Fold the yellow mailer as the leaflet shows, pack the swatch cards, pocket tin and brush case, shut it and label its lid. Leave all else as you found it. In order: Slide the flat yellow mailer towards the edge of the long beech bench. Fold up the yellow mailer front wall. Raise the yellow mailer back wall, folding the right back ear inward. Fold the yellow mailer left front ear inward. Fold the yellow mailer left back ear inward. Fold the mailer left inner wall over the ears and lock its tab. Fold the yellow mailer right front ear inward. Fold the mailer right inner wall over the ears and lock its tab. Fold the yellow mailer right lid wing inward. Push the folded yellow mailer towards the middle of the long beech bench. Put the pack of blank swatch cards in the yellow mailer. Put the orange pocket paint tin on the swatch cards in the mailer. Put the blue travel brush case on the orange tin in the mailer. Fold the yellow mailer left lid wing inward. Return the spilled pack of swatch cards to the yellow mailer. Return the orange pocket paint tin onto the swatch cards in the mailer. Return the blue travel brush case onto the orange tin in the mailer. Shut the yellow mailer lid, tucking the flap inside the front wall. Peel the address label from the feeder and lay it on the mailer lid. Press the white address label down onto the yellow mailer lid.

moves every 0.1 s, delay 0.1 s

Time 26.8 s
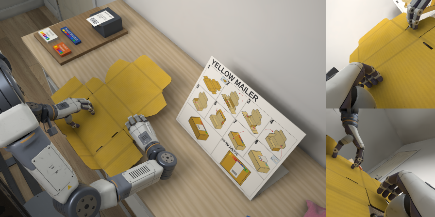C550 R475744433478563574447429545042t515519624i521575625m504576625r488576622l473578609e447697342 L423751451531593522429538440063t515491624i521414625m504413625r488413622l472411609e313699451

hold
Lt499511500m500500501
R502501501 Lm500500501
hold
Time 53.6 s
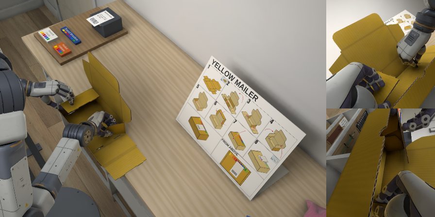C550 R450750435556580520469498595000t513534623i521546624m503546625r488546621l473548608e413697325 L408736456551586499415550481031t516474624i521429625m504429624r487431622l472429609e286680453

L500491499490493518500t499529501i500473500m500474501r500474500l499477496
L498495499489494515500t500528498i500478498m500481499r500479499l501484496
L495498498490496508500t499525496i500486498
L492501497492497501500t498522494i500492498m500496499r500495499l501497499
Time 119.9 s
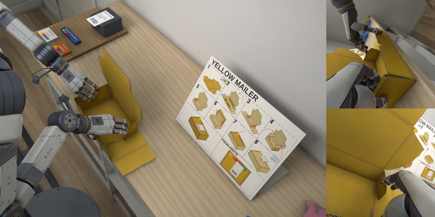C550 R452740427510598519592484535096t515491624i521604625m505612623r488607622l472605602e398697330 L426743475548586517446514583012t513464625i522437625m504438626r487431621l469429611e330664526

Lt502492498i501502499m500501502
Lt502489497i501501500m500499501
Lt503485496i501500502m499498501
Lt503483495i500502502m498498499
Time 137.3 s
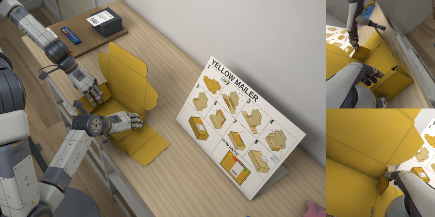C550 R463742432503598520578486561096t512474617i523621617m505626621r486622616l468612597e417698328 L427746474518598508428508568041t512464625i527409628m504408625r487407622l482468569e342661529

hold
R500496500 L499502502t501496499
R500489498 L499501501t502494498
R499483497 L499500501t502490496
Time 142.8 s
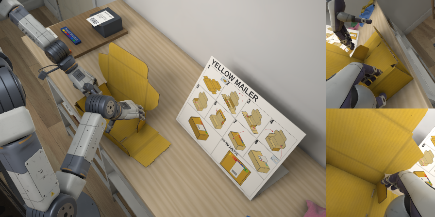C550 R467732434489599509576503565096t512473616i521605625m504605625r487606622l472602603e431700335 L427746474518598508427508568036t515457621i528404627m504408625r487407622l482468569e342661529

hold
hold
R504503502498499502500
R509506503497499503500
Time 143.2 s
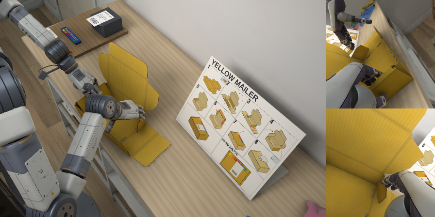C550 R467732434488599509576503565096t512473616i521605625m504605625r487606622l472602603e431700335 L427746474518598508427508568034t514458622i528406628m503411625r487407622l482468569e342661529

R508508503
R503508501
hold
Rm499502501
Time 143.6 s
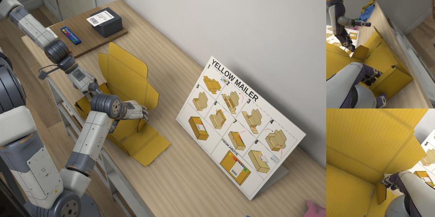C550 R469734435487599507576506565096t512473617i521605625m504604625r487606622l472602603e433700338 L426746474518598508427508568034t514458622i528407628m503411625r487407622l482468569e342661529

Rm499502501
hold
hold
Rm501501501
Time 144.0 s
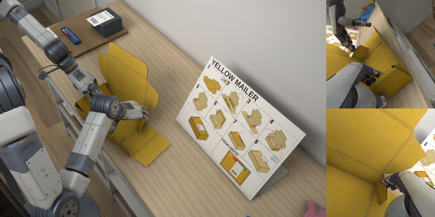C550 R469734435488599507576505565096t512473617i521605625m503605625r487606622l472602603e433700337 L426746474518598508427508568034t514457622i528407628m503411625r487407622l482468569e342661529

Rm502501501
R498506499500500501500m503500501
R497508498502499499500m504500501
R496510496503499497500m504500500
R495512494504499496500m502500500
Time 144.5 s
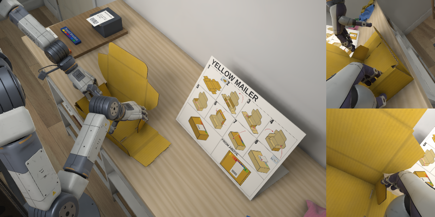C550 R469734435490599509576502565096t512473616i521605625m505605626r487606622l472602603e432700336 L426746474518598508427508568034t514457622i528407628m503411625r487407622l482468569e342661529

R495512495503500497500m499499500
R496509497501500499500m495496501
Rm492491502
Rm492486502
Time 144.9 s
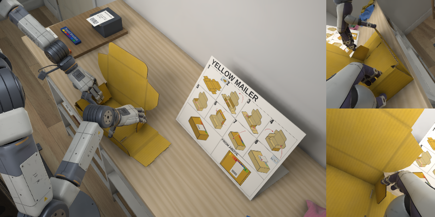C550 R468736434496599515575492565096t512473616i521605625m506610624r487606622l472602603e427699331 L426746474518598508427508568034t514457622i528407628m503411625r487407622l482468569e342661529

Rm493483502
Rm498484502
Rm502489502
Rt498500500m507496502
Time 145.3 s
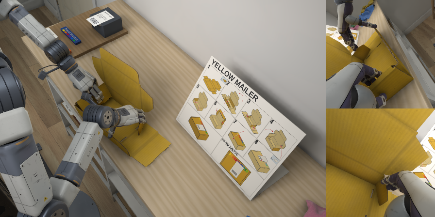C550 R468737434496599515575493566096t512473616i521605625m499599625r486605622l472602603e427699331 L426746474518598508427508568033t514457622i528407628m503411625r487407622l482468569e342661529

Rt499498499m508506502
Rt500497498m509512499 L501500500
R500505499t500495497m508517497
Rt500495497m503517496
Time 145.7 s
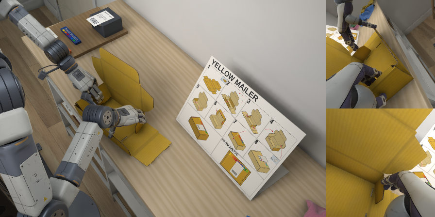C550 R467737433496599515575493565096t512475617i521605625m507600627r487606622l472602603e427699331 L426746474518598508427508568033t515457622i528407628m503412625r487407622l482468569e342661529

Rm496517495
Rt501500500m490508498
Rt500501500m490494502 Li502493498m502492500
Rm493492503 Lm503488499
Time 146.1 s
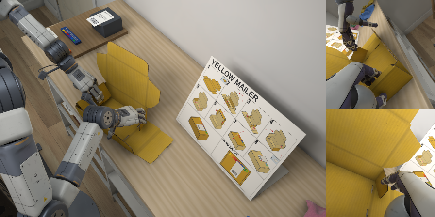C550 R468737433496599515575494565096t512471615i521605625m506621621r487606622l472602603e426699331 L427746474518598508427508568033t515457622i528407628m503412625r487407622l482468569e342662529

Rm495493502 Li502493498m504487499
Rm495496501 Lt500496499i502493498m500499500
Rm495496500 Li502493498m499505501
Rm495496501 Li502493497m498507500
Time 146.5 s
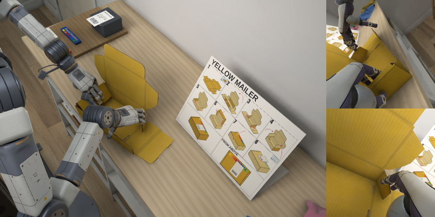C550 R467737433496599515575494566096t512472615i521605625m498618622r487606622l472602603e427699331 L426746474518598508427508568039t516455621i529401626m506400625r487407622l482468569e342661529

Rm495496501
Rm495496501 Li498507502m499507500
Rm494495501 Li498506502m498509500
Rm494495500 Lm498510500
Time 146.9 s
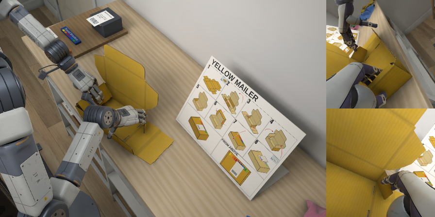C550 R468737433495599515575494566096t512472615i521605625m493618621r487605622l472602603e427699331 L427746474518598508427508568037t515455621i530400626m504406625r487407622l482468569e342661529

R500503499501500499500 Li499500500m499508500
R500505498504500496500 Lm501505501
R499507498506500493500 Lm502502501
R498508498507500493500
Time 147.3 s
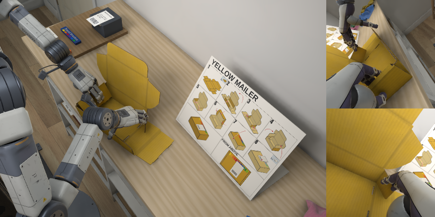C550 R468738433498599517575490566096t512472615i521605625m489617620r487604622l472602603e425698330 L427746474518598508428508568033t515455622i528404627m503411626r487407622l482468569e342661529

R498506499505500495500
hold
hold
R501497500 L501500500497498504500
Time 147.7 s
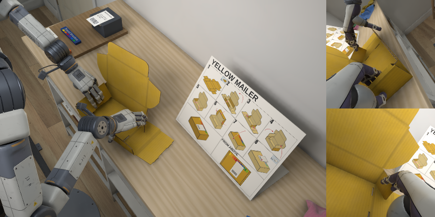C550 R467740433506597524574480565096t512472615i521605625m488617620r487604622l472602603e420698327 L427746474518598508427508568033t515455622i528404627m504411626r487407622l482468569e342661529

R500494500m499496501 L502500500495497508500
R501492501t500499500 L503499500493496511500
R500493500 L503500500493496511500
R500495500 L502500501496497507500
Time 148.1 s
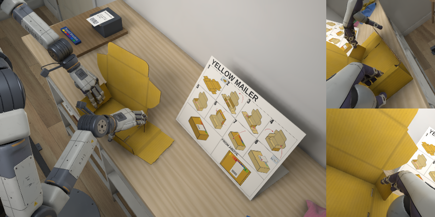C550 R467738433505597524574480565096t512471615i521605625m488617620r487603623l472602603e420698327 L427746474509600502424505565033t515455622i528404627m504411626r487407622l482468569e347659530

R500498500t500499499
hold
hold
hold
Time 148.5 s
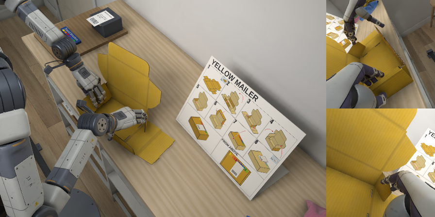C550 R468737433505597524574480565096t512471615i521605625m488616620r487603623l472602603e421697327 L427746474503600499423503563033t515455622i528404627m504410626r487407622l482468569e350657531

Li501499500m499497499
L499502500m499495498
Lm499493497
hold
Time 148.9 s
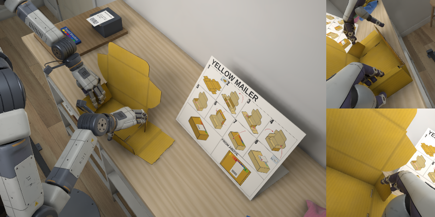C550 R468737433505597524574480565096t512470614i521605625m488616620r487603623l472602603e421697327 L427746474503600499423503563035t515454621i529404627m504406625r487407622l482468569e350657531

Lm500499500
Lm500503501r501500500
hold
L500501499499500501500
L501502499497500502500
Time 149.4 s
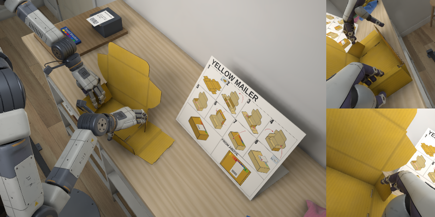C550 R468737433505597524574480565096t512470614i521605625m488616620r487603623l472602603e421697327 L427746474503600499423503563035t515454621i529403627m503405624r488407622l482468569e350657531

L502502500495500504500
L503502500494500505500m501503501
L504503500494500506500m501505502l500499500
Lm502507503l499498501e516493501
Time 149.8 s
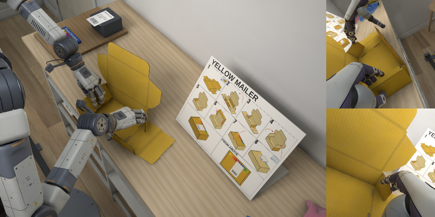C550 R467737433505597524574480565096t512470614i521605625m488616620r487603623l472602603e421697327 L427746473499600493423504563035t515455621i529403627m503406624r488407622l483468567e354655532

L502505501497499503500m502508503
Lm501507501l498497504
Lm500505499l498497506
hold
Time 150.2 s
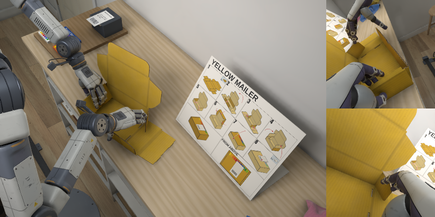C550 R467737433505597524574480565096t512470614i521605625m488616620r487603623l472602603e421697327 L428746473497599490422504563035t515456622i529403627m505410628r488407622l484467566e357652533

L500506500
L500508499498500504500
L500509498497500505500m498496498l497503500
L500510497497500505500m497494496l496504500
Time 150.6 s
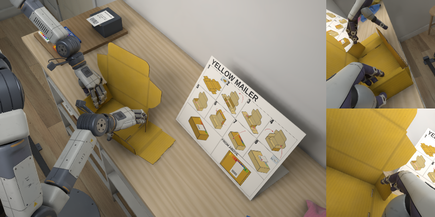C550 R467737433505597524574480565096t512470614i521605625m488616620r487603623l472602603e421697327 L428746473498599489422505562034t515456622i529403627m505410627r488407622l485466568e356652533

L500511497497500505500m497493496l496505500
Lm498495497l497503501
Lm501500501r499501500l499500503
Lm502504502l501496504
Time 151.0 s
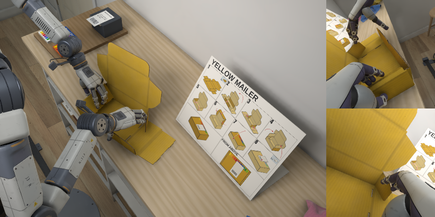C550 R467737433505597524574480565096t512470614i521605625m488616620r487603623l472602603e421697327 L429746473497599488422505562040t516458622i529403627m502403622r488407622l482471567e358652533

hold
hold
hold
Rt510498500i501507497m506500502r501496499l500496502
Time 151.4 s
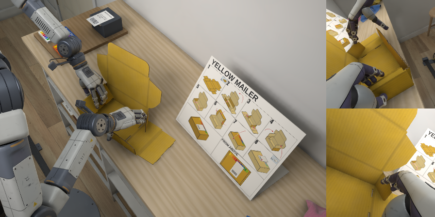C550 R467737433505597524574480565096t512470614i521605625m488616620r487603623l472602603e421697327 L428746473497599488422505562038t515458622i529403627m504406624r487407622l484468567e358652533

Rt506498500m511498504r501493500l500491505
Rm511497504r501493500
Rt499498499m510497503r500493500
Rm506498501r500494499
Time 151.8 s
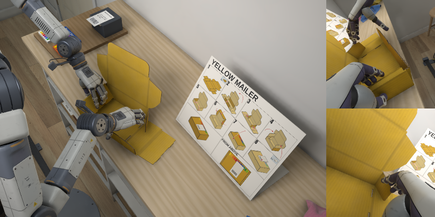C550 R467737433505597524574480565096t518471616i522608623m498615623r487597622l473594607e421697327 L428746473497599488422505562038t515458622i529403627m504406624r487407622l484468567e358652533

hold
hold
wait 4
R503502502
R504502502
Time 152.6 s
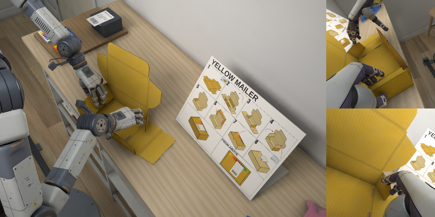C550 R467737433505597524574480565096t518472616i522608623m504613625r487591621l472593608e421697327 L428746473497599488422505562038t515458622i529403627m504406624r487407622l484468567e358652533

hold
hold
hold
R494501502504498503500t497523508i499488502m500484501r500503500l500502499e503496492
R486501503508495505500t497527508i499486502m500481501
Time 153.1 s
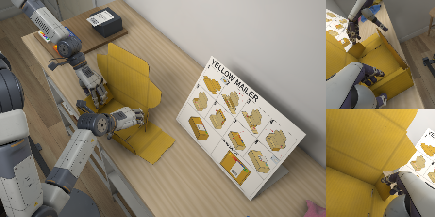C550 R468737433505597524574480565096t518472616i522608623m504613625r487591621l472593608e421698327 L428746473497599488422505562038t515458622i529403627m504406624r487407622l484468567e358652533

R481502504510493507500
R481502504510493508500t500509503i500495500m500495500
R482502504510494508500m500501500r500498500l500498501 Lm500502501l498499501
R483502505509494507500t500504502i500496501m500499500r500501500l500500501 Lm501504502r501500500l497498501
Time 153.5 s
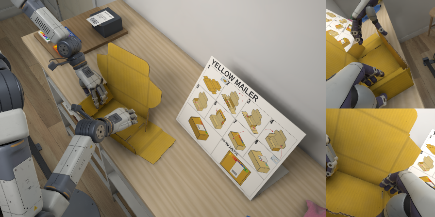C550 R460737434495593535570478568083t515497625i521594625m504595625r487594621l472595607e423694321 L428746473497599488422505562038t515458622i529403627m504406624r487407622l484468567e358652533

R483503507508495506500t500505501i500496501r500501500 Lm501505503l496497502
R483503510506496504500t500500499i501500500r500501500 Lm501505502l496497504
R484503513503497503500t500497498i500502499m500499500 Ll497497507
R485503515 L498510497m500503499l499497509
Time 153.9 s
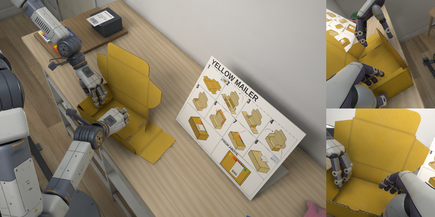C550 R452738437485588545567476570077t515501626i521591626m504594625r487594621l473593608e424692318 L428746473497599488422505562036t515457622i529403627m504409627r488407622l482467565e357652533

R487503516501500501500t500500499i500501500 L498510497498500505500
R487504517t500508501i500495501m500497500
R487504516500500500500t501523501i500488501m500493500
R488503515t500506501i500497500m500499500
